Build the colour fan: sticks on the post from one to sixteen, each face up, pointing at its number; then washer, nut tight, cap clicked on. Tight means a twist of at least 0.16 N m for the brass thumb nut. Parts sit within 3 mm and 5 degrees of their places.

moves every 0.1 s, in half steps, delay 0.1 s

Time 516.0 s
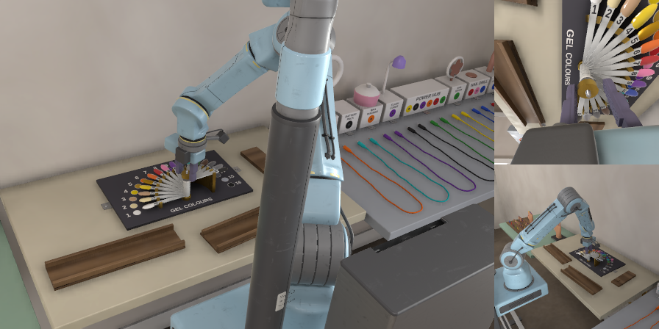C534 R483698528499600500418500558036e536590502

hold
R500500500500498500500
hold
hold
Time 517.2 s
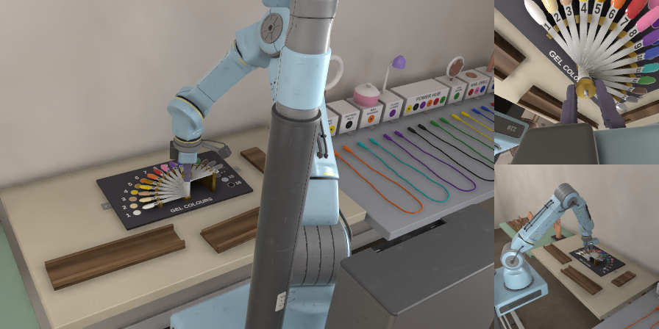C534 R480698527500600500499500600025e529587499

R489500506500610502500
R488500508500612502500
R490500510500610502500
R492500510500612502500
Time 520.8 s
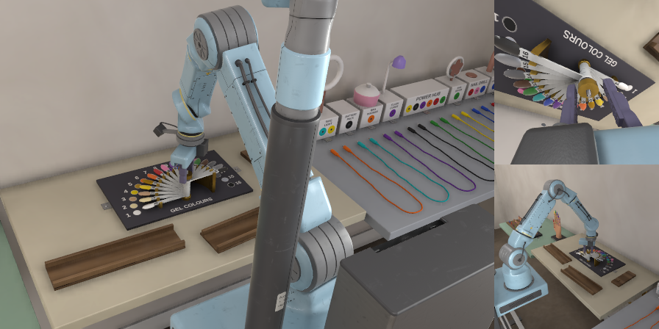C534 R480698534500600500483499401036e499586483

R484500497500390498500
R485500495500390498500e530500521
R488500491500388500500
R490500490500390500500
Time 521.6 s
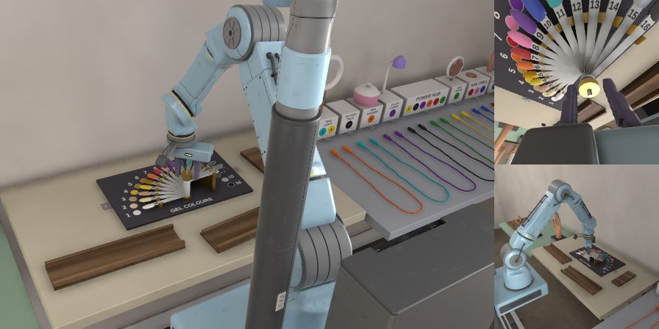C534 R475698531500600500600500495036e511585491

R505502485500390500500
R509500486500390500500e541504517
R511500488500390500500e541504517
R512500490500388500500e539504517
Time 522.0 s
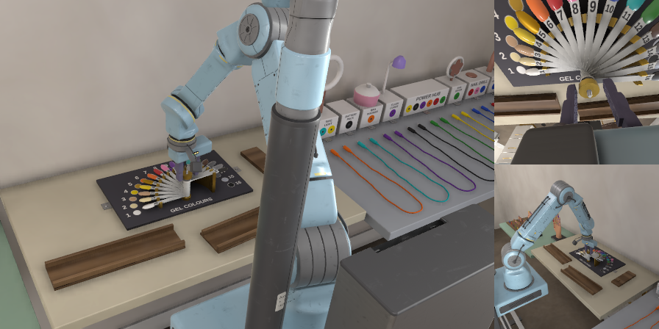C534 R477698527500600500570500571036e518585494

R516500493500390498500e539506519
R517500498500392500500
R514500503500406500500
R508502508500426500464
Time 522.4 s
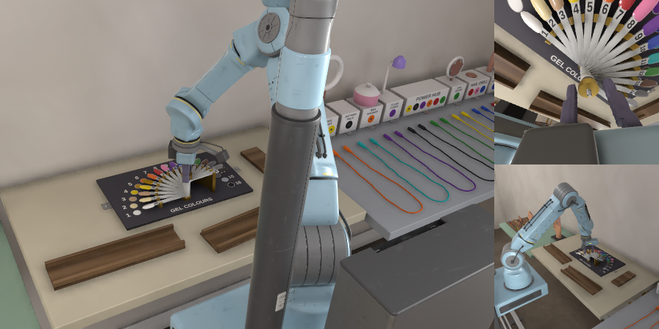C534 R480698526500600500496500600036e527587498

R503502505500458500500
R502500502
hold
hold
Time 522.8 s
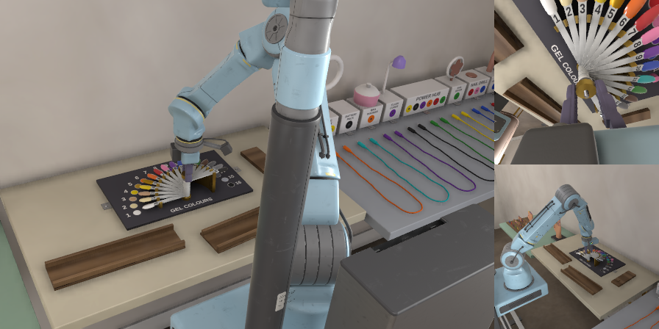C534 R481698527500600500470500595025e531588500

R500500500500500500500
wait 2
R498498500500524500500
R494498499500552500500
R492498500500576500500
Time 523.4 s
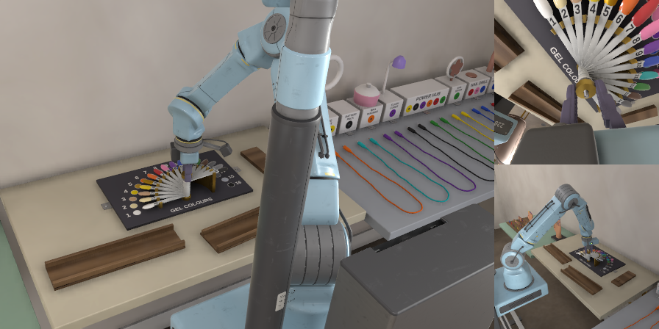C534 R480698527500600500482500598025e530588500

R491498502500592500500
R491498504500598500500
R490498506500600500500
R490498506500600500500e472496486
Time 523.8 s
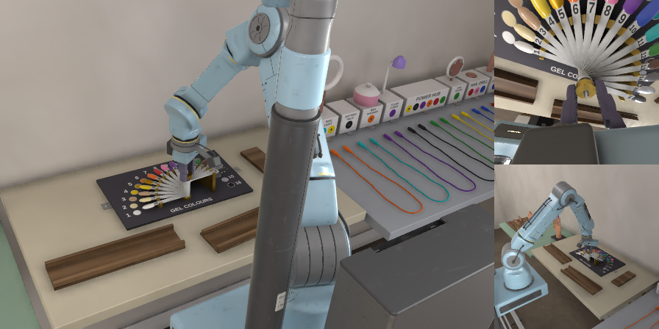C534 R478699528500600500549500587025e523586496

R492498508500600500500
R494498509500600502500
R496498509500600502500
R498498510500600500500
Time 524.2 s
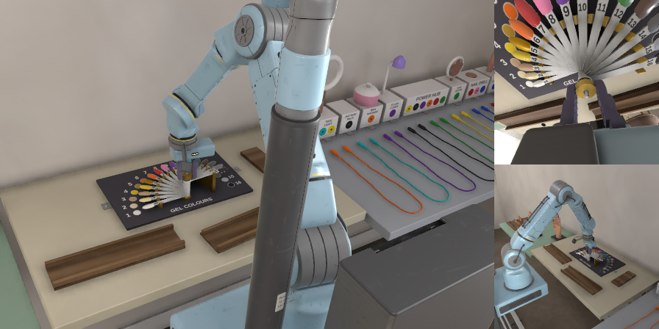C534 R477699529500600500595500530025e517585493

R500498510500600500500
R502498509500600502500
R504498509500600500500
R507498508500598500500
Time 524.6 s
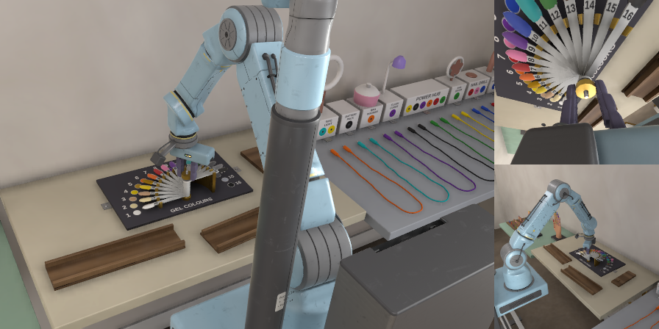C534 R477699532501600500590499456025e510585489

R507498506500600502500e480498487
R509498504500600502500e480498487
R510500502500600502500e477500485
R510500500500596500500e477500485
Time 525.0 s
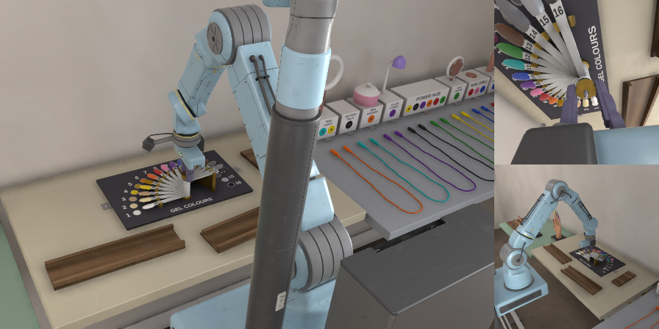C534 R479699533500600500535500406025e504585486

R510500500500588500500
R509500498500576502500
R507500497500564500500
R505500497498552500500
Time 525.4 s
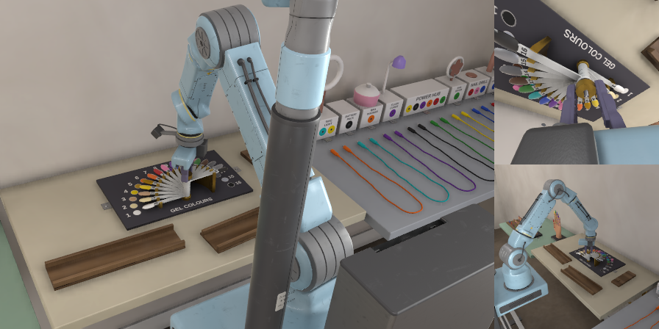C534 R481699533500600500474500404025e499585483

R503500497500536502500
R502500498500520502500
hold
hold
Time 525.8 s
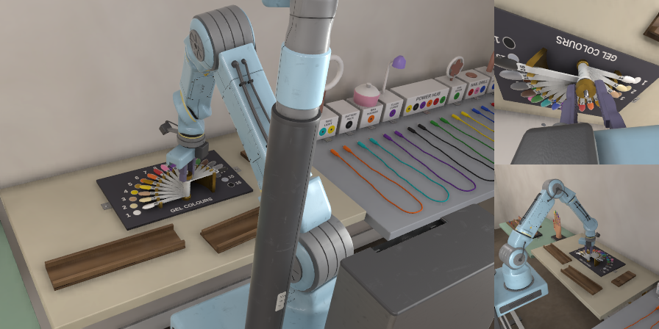C534 R481699533500600500453500412025e497585481

R500500498498502500510
R500500498498502500509
hold
hold
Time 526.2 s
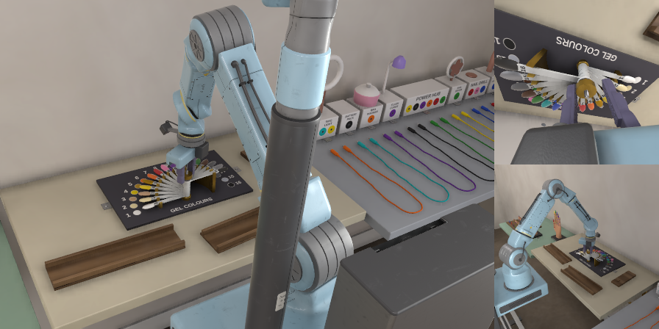C534 R481699533500600500453500412034e497585481

R500498500500500500500
R502494502
R502488502
R502480502
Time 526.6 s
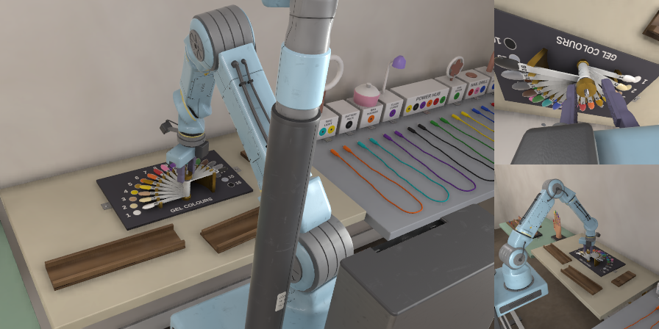C534 R481698533500600500452500412034e497585481

R502470511500494500500
R500458529500486500500
R500464547500472500500
R499482561500452500500
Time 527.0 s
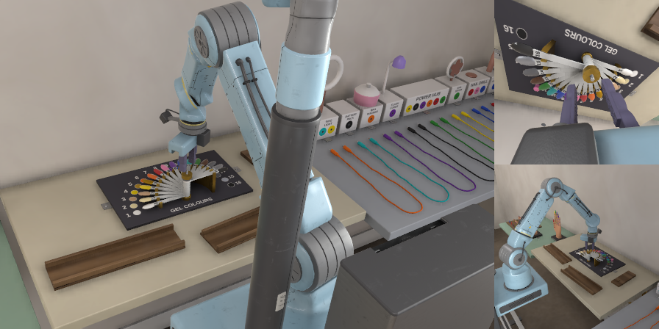C534 R482691538500600500459500409034e499583480

R501498568500440500488
R501506570500436500500
R501510570502434500500
R499514567502436500500
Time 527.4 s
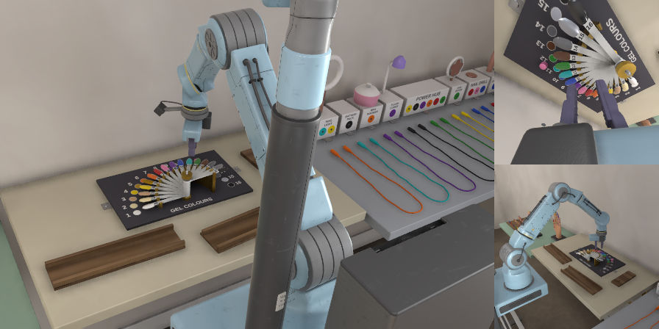C534 R482690552500600499503499400023e503588490

R500520566500436498500
R500526564500436498500
R500534555502442500500
R500542547502452500500
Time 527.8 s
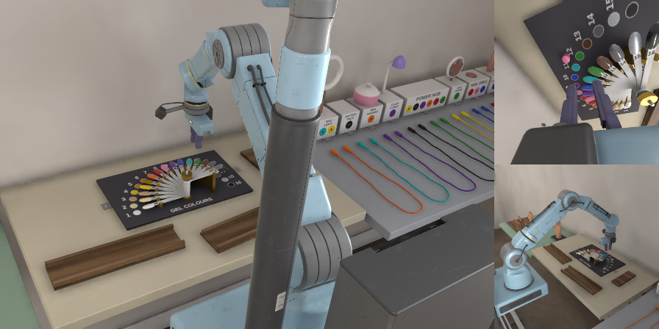C534 R482695567501600499549499413022e507598501

R499548533500470500500
R498554518500486500500e506542528
R501546506
R500532500
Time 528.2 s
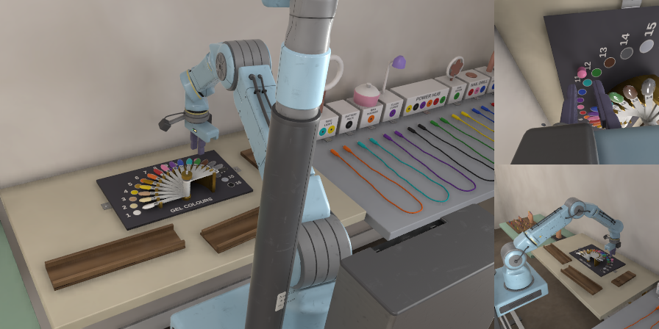C534 R482706572500600499565499424022e508609509

R500516498
R500506500
hold
hold
hold
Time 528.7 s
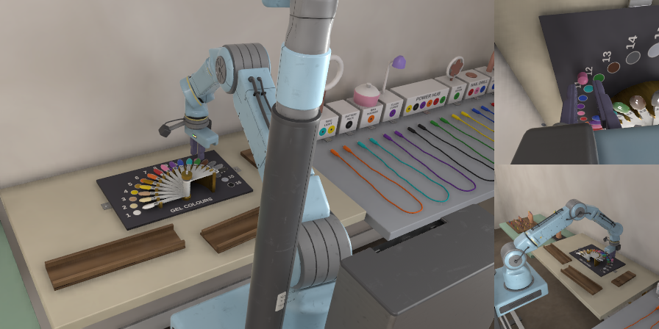C534 R482709572500600500565499424022e508612510

R500506500
R500512500
R500518500
R500520498
R500520500
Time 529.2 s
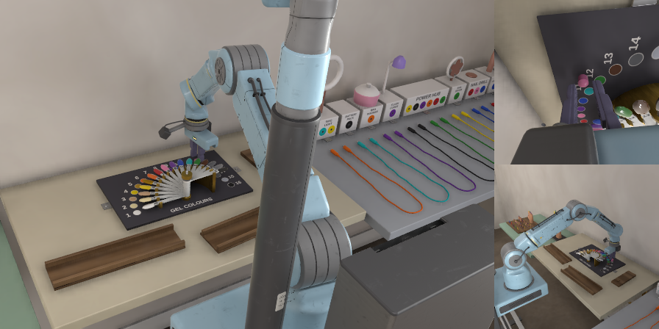C534 R482711572500600500565500424022e508613511

R500514500
R500508500
hold
R500500500
